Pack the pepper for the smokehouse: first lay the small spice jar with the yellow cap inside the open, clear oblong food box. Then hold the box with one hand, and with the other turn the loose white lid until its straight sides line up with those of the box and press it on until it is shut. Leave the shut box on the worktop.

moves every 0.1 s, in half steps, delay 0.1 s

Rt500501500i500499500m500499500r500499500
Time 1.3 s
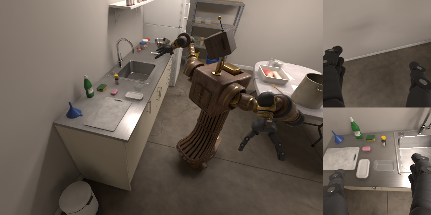C540 R497636592419558508514506599126t500425645i523574647m500574647r477574647e576625664 L613639350484567427413525542126t500576645i523426647m500426647r477426647e693644412

Rt500509500i500491500m500491500r500491500
R502498499t500512500i500488500m500488500r500488500
Rt500511499i500489499m500489499r500489499
Rt500508499i500490499m500490499r500490499
Rt500507500i500489500m500489500r500489500
Rt500506500i500488500m500488500r500488500
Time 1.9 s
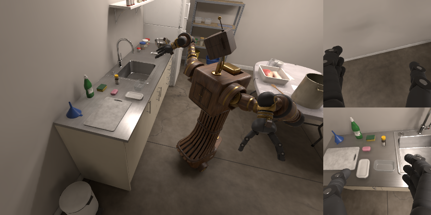C540 R497636592419558508514506599103t500438645i523559647m500559647r477559647e577624663 L613639350484567428413525542126t500576645i523426647m500426647r477426647e693644412

Rt500506500i500488500m500488500r500488500
Rt500507499i500488500m500488500r500488500
Rt500508499i500489500m500489500r500489500
Rt500509500i500495500m500495500r500495500
Rt500510500i500496500m500496500r500496500
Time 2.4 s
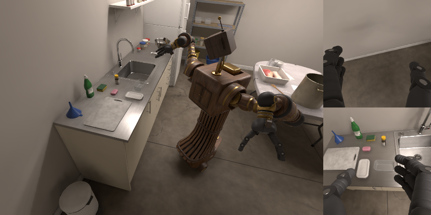C540 R497636592419558508514506599076t500447645i523541647m500541647r477541647e577624663 L613639350484567428413525542126t500576645i523426647m500426647r477426647e693644412

Rt500511500
Rt500501500
Rt500508499i500494499m500494499r500494499
Rt500505500i500499500m500499500r500499500
Ri500501500m500501500r500501500
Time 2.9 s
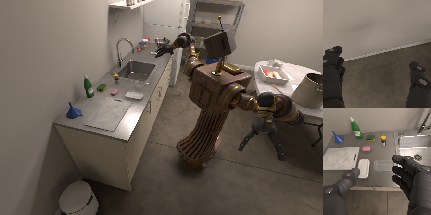C540 R497636592419558508514506599059t500458645i523535646m500535646r477535646e577624663 L613639350484567428413525542126t500576645i523426647m500426647r477426647e693644412

hold
R503498501
hold
hold
R500500500
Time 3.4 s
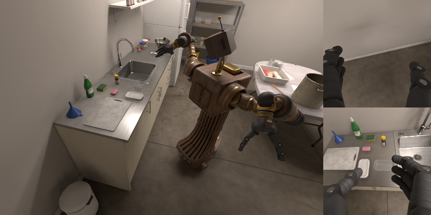C540 R497636592419558508514506599058t500461645i523537646m500537646r477537646e577624663 L613639350484567428413525542126t500576645i523426647m500426647r477426647e693644412

hold
Rt500497501i500505501m500503501r500505501
Rt500488503i500522502m500512503r500522502
Rt500478503i500542497m500525502r500542497
Rt500469500i500550487m500529500r500550487
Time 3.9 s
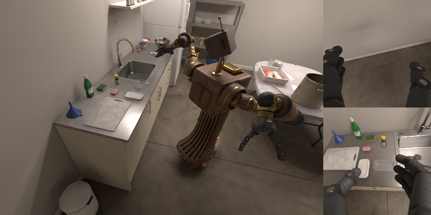C540 R497636592419558508514506599072t500455647i523551649m500545649r477551649e577624663 L613639350484567428413525542126t500576645i523426647m500426647r477426647e693644412

Rt500473497i500542482m500525497r500542482
Rt500483497i500522488r500522488
Ri500510493r500510493
Ri500505495r500505495
hold
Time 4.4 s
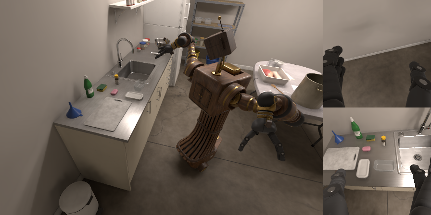C540 R497636592419558508514506599126t500425645i523600632m500574646r477600632e577624663 L613639350484567428413525542126t500576645i523426647m500426647r477426647e693644412

R500496500 L500496500
R500490500i500502499r500502499e500492500 L500490500e500490500
R501482502i500500501r500500501e494484502 L503480501e499488496
R500474500i500500501r500500501e496474501 L500472500e499478496
R500466500e498466501 L498466501e499466498
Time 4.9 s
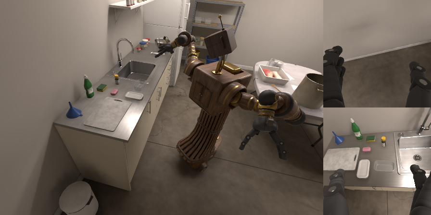C540 R497633592419558508514506599126t500424645i523603629m500574646r477603629e577622663 L613636350484567427413525542126t500576645i523426647m500426647r477426647e693641413

R502458499e506456498 L500458500e501450504
R502450499i500501499r500501499e517446494 L500450500e506434513
R501448502i500502498r500502498e517446493 L501448502e504434513
R501456502e504456499 L501454502e501452504
R500458500e502458499 L500456500e501456502
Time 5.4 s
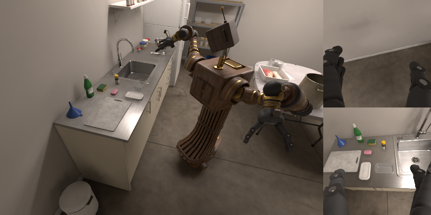C540 R497620592419558508514506599126t500424645i523601631m500574646r477601631e580609662 L613623350484567427413525542126t500576645i523426647m500426647r477426647e694626415

R499458498e504458499 L497458499e501456502
R500460500e496462501 L500462500e499466496
R500460500e496462501 L500462500e499466496
R500458500e502458499 L500458500e501456502
R500460500e500460500 L502458499e501458502
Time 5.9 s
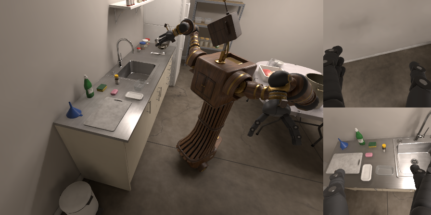C540 R497609592419558508514506599126t500424645i523601631m500574646r477601631e580598662 L613612350484567428413525542126t500576645i523426647m500426647r477426647e694615415

R500462500e496464501 L501462502e499466498
R500460500e502460499 L500460500e500460500
R500460500e502460499 L500460500e500460500
R500462500e496464501 L500462500e499464498
R502460499e500462500 L500460500e500460500
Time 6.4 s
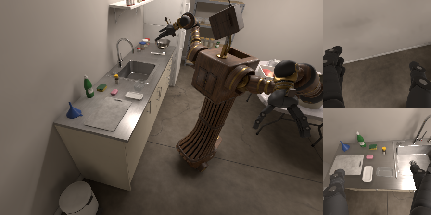C540 R497597592419558508514506599126t500424645i523601631m500574646r477601631e580585662 L613600350484567428413525542126t500576645i523426647m500426647r477426647e694601415

R501460502e498462501 L500460500e499464498
R501460502e498462501 L501460502e499464498
R500460500e500460500 L500460500e500462500
R500460500e498460501 L500460500e500460500
R500460500e498460501 L500460500e500460500
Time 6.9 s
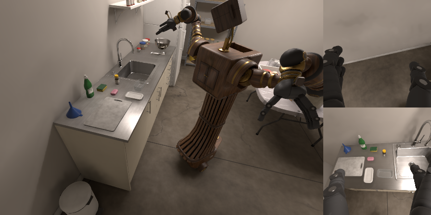C540 R497586592419558508514506599126t500424645i523601631m500574646r477601631e580573662 L613589350484567428413525542126t500576645i523426647m500426647r477426647e694590415

R500460500e500460500 L500458500e500460500
R500460500e502460499 L500458500e500458500
R502460499e500462500 L501460502e500462500
R502460499e498462501 L501460502e499464498
R500464500e489468506 L500464500e497476490
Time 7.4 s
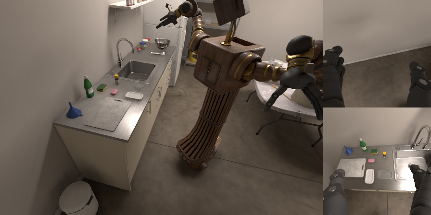C540 R497575592419558508514506599126t500424645i523601631m500574646r477601631e580562662 L613578350484567428413525542126t500576645i523426647m500426647r477426647e694579415

R500472500e476478510 L500472500e492496482
R500480500e483486507 L500480500e494498487
Re496490501 L499490498e499494496
hold
hold
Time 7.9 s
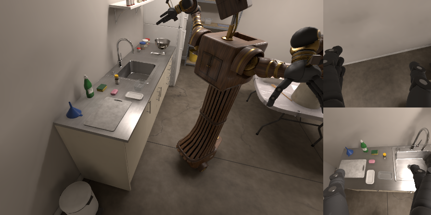C540 R497570592419558508514506599126t500424645i523601631m500574646r477601631e577559664 L613573350484567428413525542126t500576645i523426647m500426647r477426647e693578412

hold
hold
hold
R498498501t500509500m500491500
R500498500t500512500m500488500
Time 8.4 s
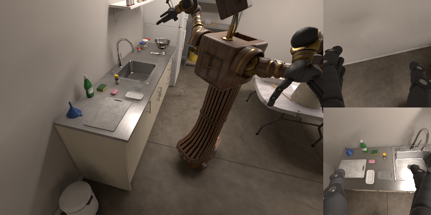C540 R497570592419558508514506599126t500427646i523601631m500571647r477601631e577558663 L613573350484567428413525542126t500576645i523426647m500426647r477426647e693578412

Rt500510499m500488500
R503498501t500508499m500489500
Rt500507499m500489500
Rt500507500m500489500
Rt500507500m500489500
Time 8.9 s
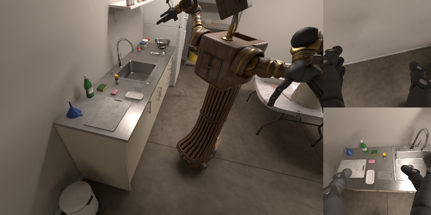C540 R497570592419558508514506599096t500440645i523601631m500554647r477601631e577558663 L613573350484567428413525542126t500576645i523426647m500426647r477426647e693578412

Rt500507500m500488500
Rt500508500m500488500
Rt500509500m500495500
Rt500509500m500495500
Rt500509500
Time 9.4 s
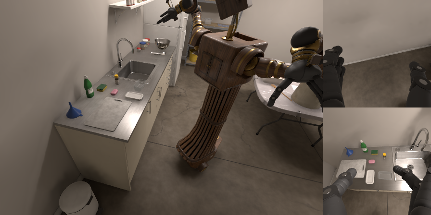C540 R497570592419558508514506599072t500450645i523601631m500540647r477601631e577558663 L613573350484567428413525542126t500576645i523426647m500426647r477426647e693578412

Rt500509500
Rt500500499i500501499m500495499r500501499
Rt500509499i500499501m500482497r500499501
Rt500501500i500501499m500499500r500501499
Rt500504500i500502498m500506501r500502498
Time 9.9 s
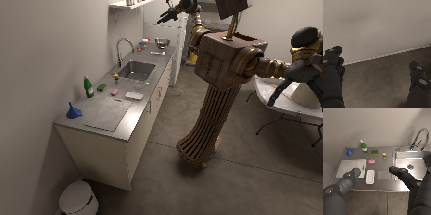C540 R497570592419558508514506599051t500459645i523600631m500528645r477600631e577558663 L613573350484567428413525542126t500576645i523426647m500426647r477426647e693578412

hold
Ri500503497r500503497
hold
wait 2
R500498500
R497496499
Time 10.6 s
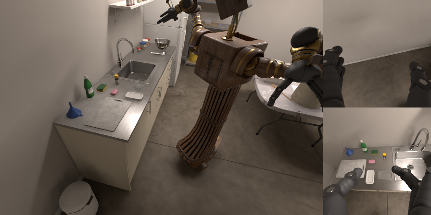C540 R497570592419558508514506599058t500461645i523600631m500537647r477600631e577558663 L613573350484567428413525542126t500576645i523426647m500426647r477426647e693578412

R494494500500498500500
R487490500500496500500
R479486500499494503500
R473482502499494503500
R470480503501492502500
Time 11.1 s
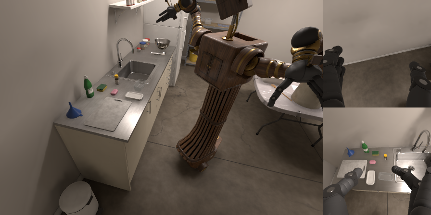C540 R495568592418557506511507599058t500461645i523600631m500537647r477600631e574560664 L613573350484567428413525542126t500576645i523426647m500426647r477426647e693578412

R464476505501492502500
R459476505499492503500
R452476507499490503500
R445478511499490503500
R438480516499490503500
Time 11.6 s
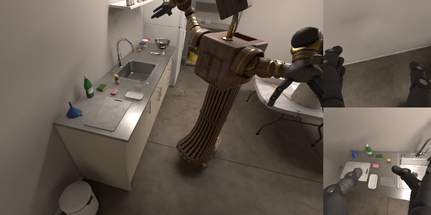C540 R482561593417556497502508600058t500461645i523600631m500537647r477600631e560567665 L613573350484567428413525542126t500576645i523426647m500426647r477426647e693578412

R433486520500492500500
R428492523500492500500
R426498524500492500500
R421508528501494497500
R413520530501494496500
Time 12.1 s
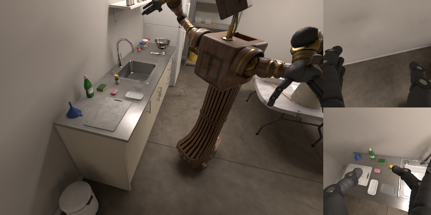C540 R462559599418557490493508599058t500461645i523600631m500537647r477600631e545578663 L613573350484567428413525542126t500576645i523426647m500426647r477426647e693578412

R410534533501494496500
R406546534502496493500
R404558533501496491500e448556475
R406568534499498492500e435578466
R405580533498498492500e442576464
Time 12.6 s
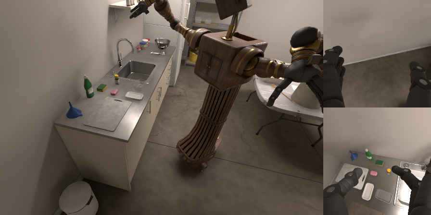C540 R436572608423562486488508599058t500461645i523600631m500537647r477600631e527595657 L613573350484567428413525542126t500576645i523426647m500426647r477426647e693578412

R404592533499500492500e453566465 L501498502
R403602531498502492500e455568458 L503498501
R404612529498506492500
R410622527498508492500
R419628524499508492500
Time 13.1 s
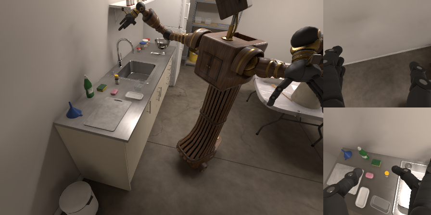C540 R412597617428568485490511599058t500461645i523600631m500537647r477600631e517611647 L613573350484567428413525542126t500576645i523426647m500426647r477426647e693579412

R431634522499508492500
R442638516502508493500
R454640515504506492500 L501498502
R465640507505504490500
R475636500506504487500 L500500500
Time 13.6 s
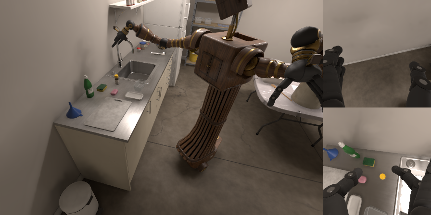C540 R393639622435575490497511599058t500461645i523600631m500537647r477600631e510629632 L613573350484567427413525542126t500576645i523426647m500426647r477426647e693577413

R484630495506502487500
R493622490507500489500
R501614489507500489500
R507602489507500489500
R509588489508498491500
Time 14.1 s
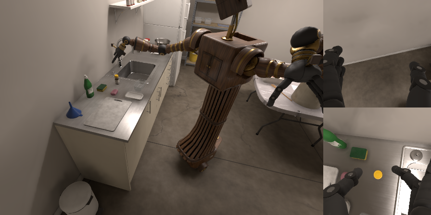C540 R390672620443582494498506600058t500461645i523600631m500537647r477600631e508637623 L613573350484567428413525542126t500576645i523426647m500426647r477426647e693577413

R511576488506498492500 L503500501
R511558490504498494500
R510542493503498497500 L503498501
R506530494503498497500
R501518497 L496500499
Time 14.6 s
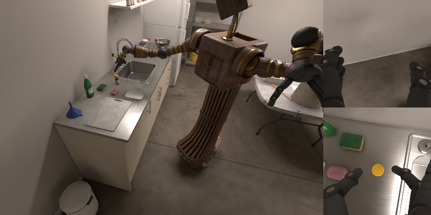C540 R393692617449586498496500600058t500461645i523600631m500537647r477600631e508643616 L614573350484567427413525542126t500576645i523426647m500426647r477426647e694577413

hold
R500502500
hold
hold
hold
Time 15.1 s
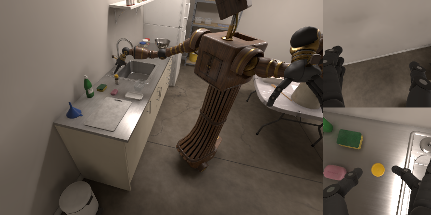C540 R393694617450586498496500600058t500461645i523600631m500537647r477600631e508644616 L613573350484567428413525542126t500576645i523426647m500426647r477426647e694577413

hold
R500498500
R502498499
hold
hold
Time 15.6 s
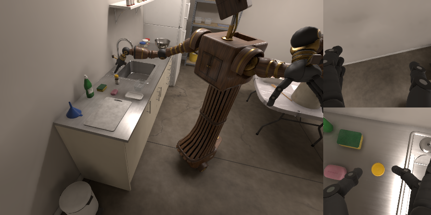C540 R393694617450586498496500600058t500461645i523600631m500537647r477600631e508644616 L613573350484567428413525542126t500576645i523426647m500426647r477426647e693578413

hold
R501500502t500501500i500502498m500499500r500502498
R501508502t500502500m500496500
R500520500t500507499i500500499m500490498r500500499
R502536499t500503500i500503498m500496500r500503498
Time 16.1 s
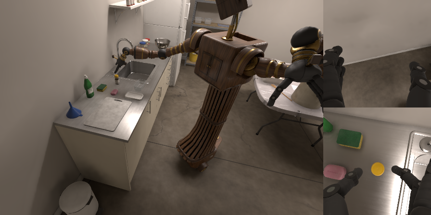C540 R393694617450586498496500600057t500462645i523600632m500536647r477600632e509644616 L613573350484567428413525542126t500576645i523426647m500426647r477426647e693578413

R503548501t500503500m500497500
R504550501t500510500m500491501
R504542501t500512500m500489500 L503498501
R503530501t500511500m500495500
R499516498t500501500
